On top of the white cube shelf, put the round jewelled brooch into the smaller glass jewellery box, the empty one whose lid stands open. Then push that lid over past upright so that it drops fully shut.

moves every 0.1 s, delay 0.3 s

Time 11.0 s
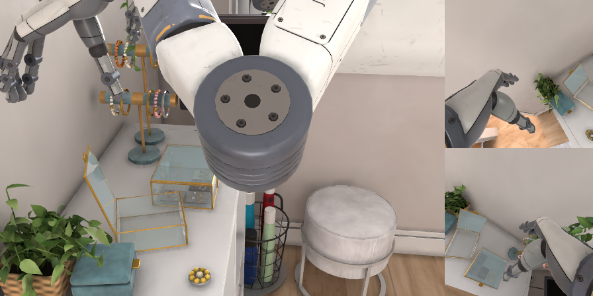C530 R476559453501600500401501513096t515488623i521606624m504606625r487607622l472604602e528545502 L455552374499600500599501488096t515512623i521394624m504394625r487393622l472396602e507539319

hold
Lm500502500
Li498500500m500519499r500511501l500502501
Li496500500m500544485r500542494l502524507
Li495500500m501555462r502564467l506554496
Lm502542456r503552448l507562468
Li498500500m502519468r502524453l504538454
Lm501504487l502512463
Lm501501494l500499483
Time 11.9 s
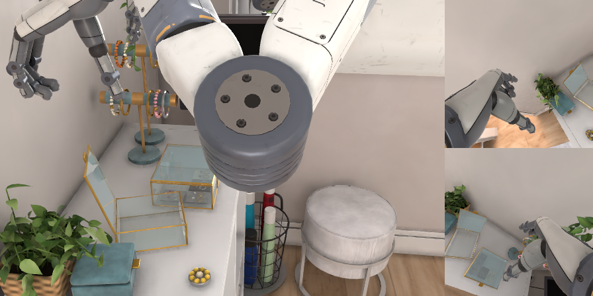C530 R476559453501600500401501513096t515488623i521606624m504606625r487607622l472604602e528545502 L455552374499600500599501488074t515512623i516395624m505452592r489457592l477449598e507539319

Lt500499500i500501500m500500495r500500497l501500495
L503507501500501500500t500488501i500511501l500500498
L508518503500502499500t500486501i500512501m500500498
L515530506500503499500t500486499i499515495
L520540508500504500500t500489493i500514488
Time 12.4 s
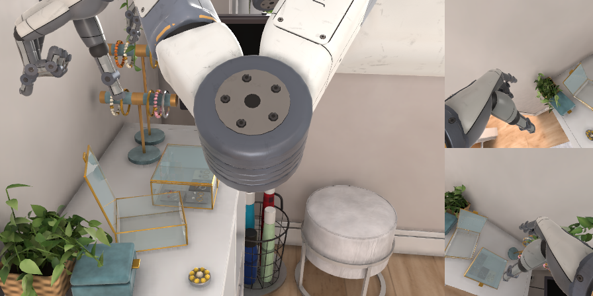C530 R476559453501600500401501513096t515488623i521606624m504606625r487607622l472604602e528545502 L455553374499600500599501487067t515509624i516398625m506456574r490460566l479461560e508539318

L523546509500505500500t500487485i500513483
L523548509500506500500t501488491i500505498l501500499
L523548509500506500500t500487497i501510499m500500498r500499498l501499498
L522549509500505500500t500499494i500501496m500500501r500499500l501500500
L522549510500505500500t500495496i501506495m500500499r500500499l500500499
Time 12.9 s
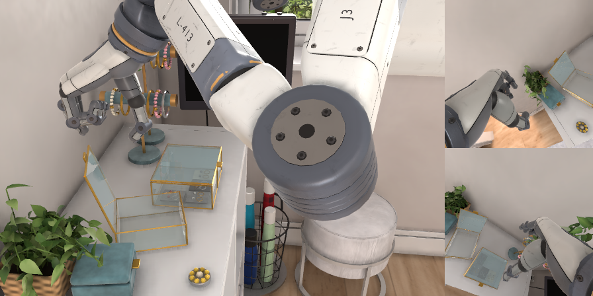C530 R476559453501600500401501512096t515488623i521606624m504606625r487607622l472604602e528545502 L466575378500600500598500479033t516486613i515421611m506456574r490460566l478461560e522544315

L522549510501505500500t501489494i502510495m500500497r500500498l500500498
L523549509501505500500t500502501i500499500m499500500r500500501l500500501
L524549509500506500500t500506498i499494498m500500502l500500501
L523548509500506501500
L522548509500505501500
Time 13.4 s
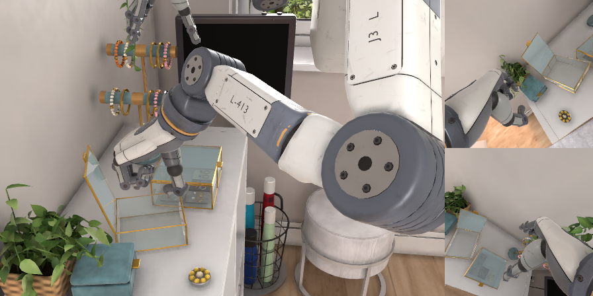C530 R476559453501600500401501513096t515488623i521606624m504606625r487607622l472604602e528545502 L478603383501600500595500469016t516475609i517431609m506456572r490460564l479461558e536549317

L520549509500504500500
L517548508500504500500t500501500e509512516
L513542506500503500500
L506530503501502500500
L503518501
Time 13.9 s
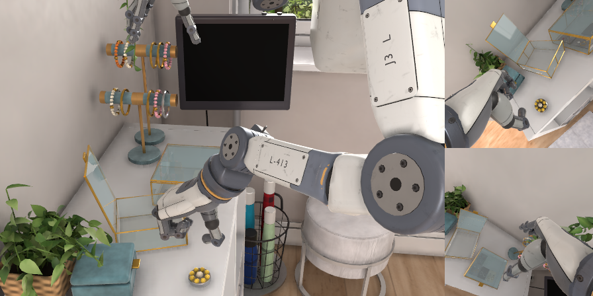C530 R476559453501600500401501513096t515488623i521606624m504606625r487607622l472604602e528545502 L489630388500600500592500460030t516484607i516422608m506456575r490460566l478461559e545556325

L501506500500500500500
hold
hold
L499502500
L498511499
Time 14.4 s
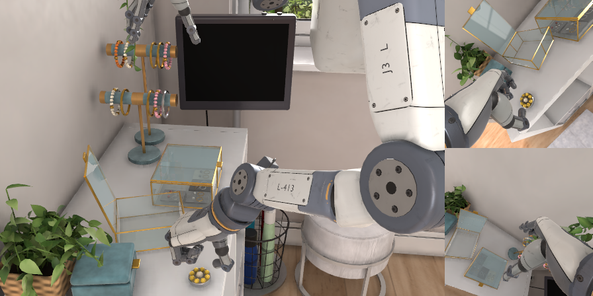C530 R476559453501600500401501513096t515488623i521606624m504606625r487607622l472604602e528545502 L491639389500600500591500459030t516484607i516422608m506456575r490460566l478461559e546558328

L497519499
L498521500
L498518500
L499515500
L500512500
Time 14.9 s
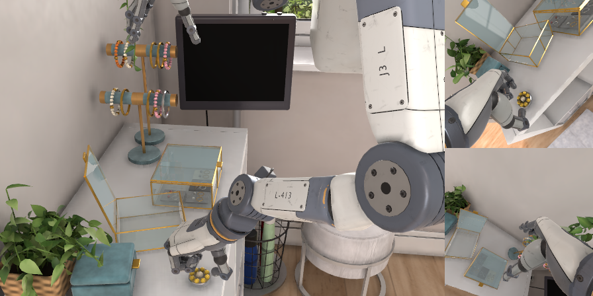C530 R476559453501600500401501513096t515488623i521606624m504606625r487607622l472604602e528545502 L490646388500600500591500459030t516484607i516422608m506456575r490460566l478461559e546560332

L500506500
hold
hold
L500503499t501496499i500505500
L500501499
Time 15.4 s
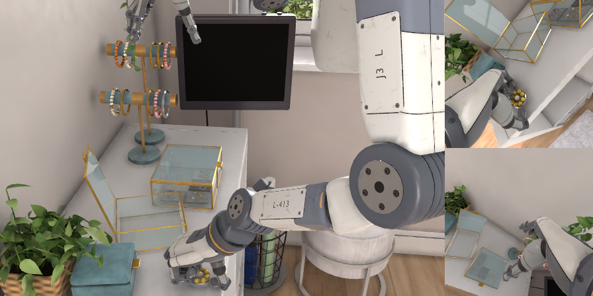C530 R476559453501600500401501512096t515488623i521606624m504606625r487607622l472604602e528545502 L490649389500600500591500459030t515484607i516422607m506456575r490460566l478461559e545562335

Lt501495499
Lt501496500i501505501
hold
Lt500501500i500500501
Lt500499499i500501499m500500499r500500499l501500499
Lt500498499i500503499m500500497r500500497l501500497
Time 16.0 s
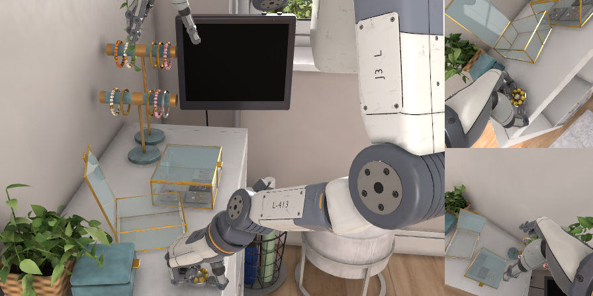C530 R476559453501600500401501513096t515488623i521606624m504606625r487607622l472604602e528545502 L489649388500600500591500459022t517480607i517428608m506456575r490460566l478461559e546562335

Li500503499
Lt500496500i500504500m500500497r500500497
L501499500m500500497r500500497l500500498
L500494500i501504499m500500497l500500498
L499487501t500496499i501505499m500500497r500500497l500499498
L493479507m500500497l501499498
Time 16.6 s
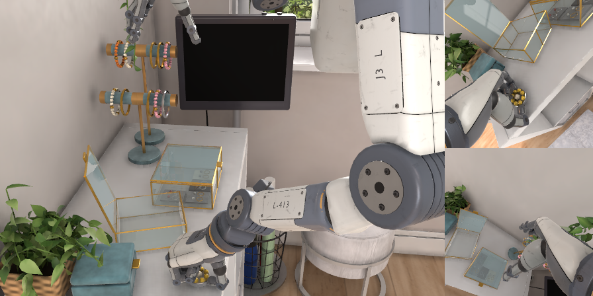C530 R476559453501600500401501513096t515488623i521606624m504606625r487607622l472604602e528545502 L490650388500600500591500459022t516479606i517428607m506456571r490460563l479461557e546562335

L487474513
L480471522m500500497r500499498l500499498
L474472530e476506512
L470476537e473510522
L471483539m500499499r500499499e474511530
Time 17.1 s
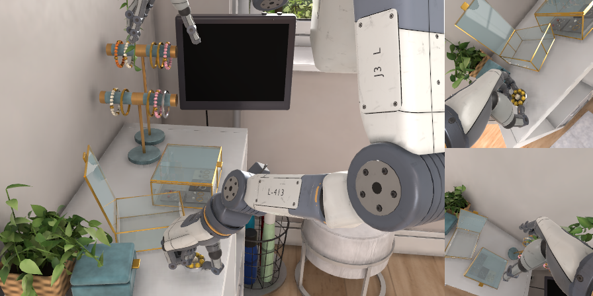C530 R476559453501600500401501513096t515488623i521606624m504606625r487607622l472604602e528545502 L486640392500600500591500459021t516479606i517429608m506456567r490460559l479460554e542561333

L471490541e474510536
L473496538500500501500e476507537
L478499531
L485500521
L492500511
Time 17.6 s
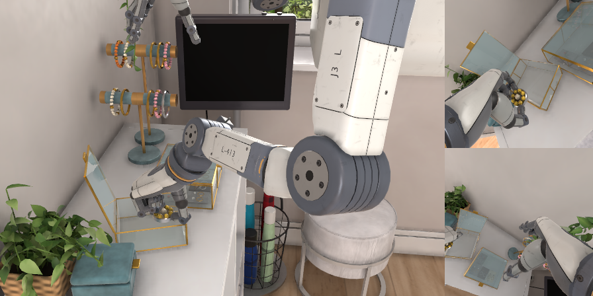C530 R476559453501600501401501513096t515488623i521606624m504606625r487607622l472604602e528545502 L470630413501600500591500459022t516479606i517429608m506455564r490459557l478459552e527566349

L498500503500500500500
hold
hold
L501511500
L501522500
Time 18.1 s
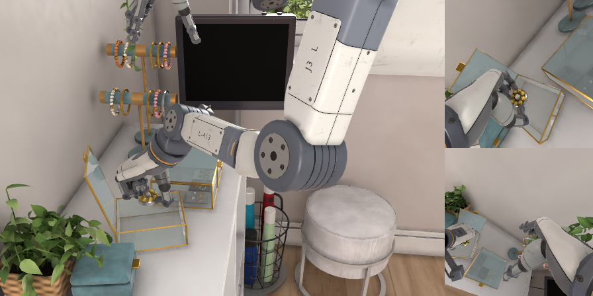C530 R476559453501600500401501512096t515488623i521606624m504606625r487607622l472604602e528545502 L465630421500600500591500459022t516479606i517429608m506455564r490458557l478459552e524566355

L501529501
L500530501
L500525501
L500519500
L500515500
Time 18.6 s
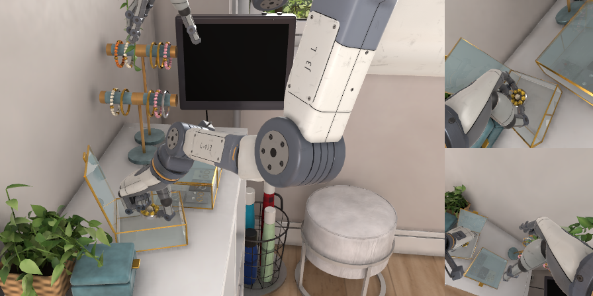C530 R476559453501600500401501513096t515488623i521606624m504606625r487607622l472604602e528545502 L465642421500600500591500459022t516479606i517429608m506455564r490458557l478459552e524567360

L500511500
L500505500
hold
hold
hold
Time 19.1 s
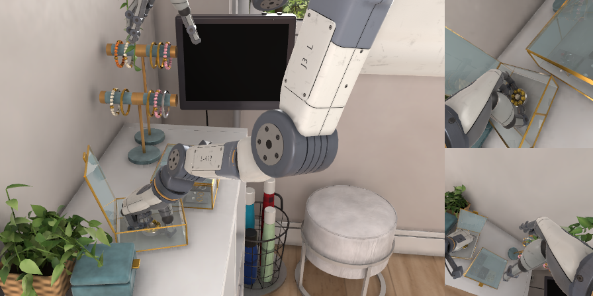C530 R476559453501600500401501513096t515488623i521606624m504606625r487607622l472604602e528545502 L465649421500600500591500459022t516479606i517429608m506455564r490458557l478459552e523567365

hold
L501501499
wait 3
Lt500498499i500502499
L500500500t499500500i500501500
Lt500502500i500498500
Lt498504500i500496500
Lt498505500i499495500
Lt500504500
Lt501502500
hold
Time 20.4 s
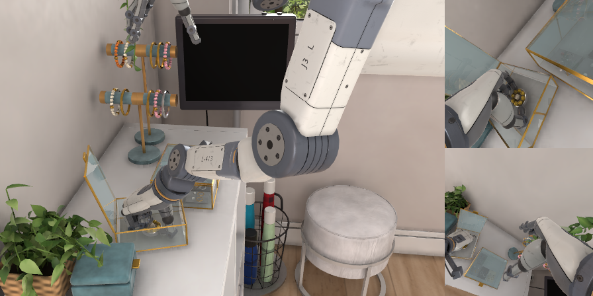C530 R476559453501600500401501513096t515488623i521606624m504606625r487607622l472604602e528545502 L465649421500600500591500459027t515482606i517425607m506455564r490458557l478459552e524567364

L500500500i500499500
hold
L500495500
L500487500
L500475500m500501504r500501502l500501502
L500464500m500501507r500503503l500500503e500499480
L500456497t500506508i499491513m500501507r500501506l500501504e498497478
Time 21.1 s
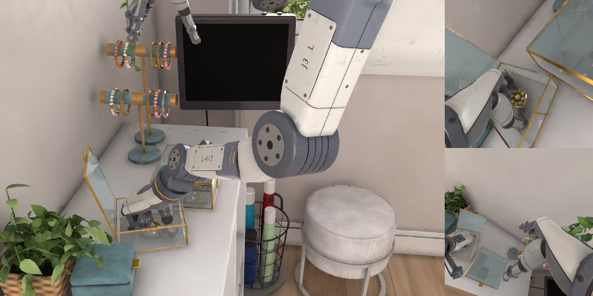C530 R476559453501600500401501513096t515488623i521606624m504606625r487607622l472604602e528545502 L465647421500600500591500459030t516484607i516423607m506455564r490458557l478459552e524567363

L499452493t500513516i499479518m500500506l500501502e498496478
L498451487t497525515i500477514r500500503l500500502e497495477
L498453482t498522508r500500502l500500502e496494476
L498453479t502515501i501493499m500500501r500500502e495492476
L497453478t501505499i500497499e493491477
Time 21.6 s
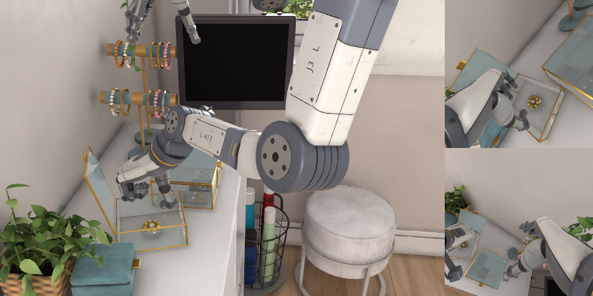C530 R476559453501600500401501512096t515488623i521606624m504606625r487607622l472604602e528545502 L465625419500600500591500459047t516493619i515406624m506457573r490460563l478460556e524565351

L493459480l501501502e489491482
L484467482t499501500r500500501e485491488
L475479485e482491494
L468491489500499500500e481492499
L471504493
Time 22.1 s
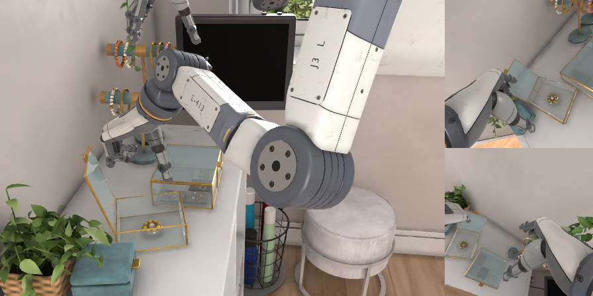C530 R476559453501600500401501513096t515488623i521606624m504606625r487607622l472604602e528545502 L463600408500600500591501459070t515511623i515396624m506456574r490460565l479461559e519561340

L482514497500500500500
L492519499
L499520500
L501515500
hold
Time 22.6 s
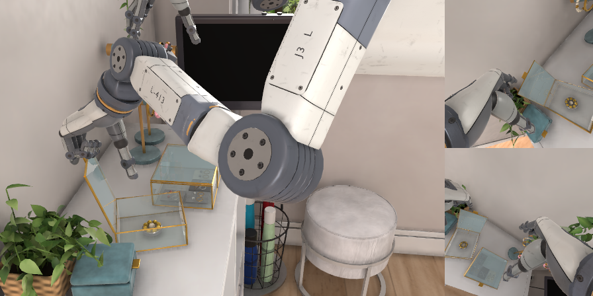C530 R476559453501600500401501513096t515488623i521606624m504606625r487607622l472604602e528545502 L450600404500600500591500459071t515512623i515396624m506456574r490460566l479461560e514559340

L500501500
hold
hold
hold
hold
hold
